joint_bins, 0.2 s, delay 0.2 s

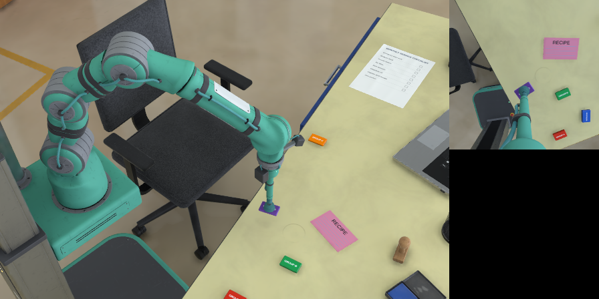R joints 49 14 29 86 -15 59 -65, 412 -407 862, 1 0 -100, 0 -100 0, 0. Torso joints 520. Camera -317 -1078 2207, 44 51 -74, 73 -68 -3

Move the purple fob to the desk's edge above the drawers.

140 117 136 144 133 113 120 0 128
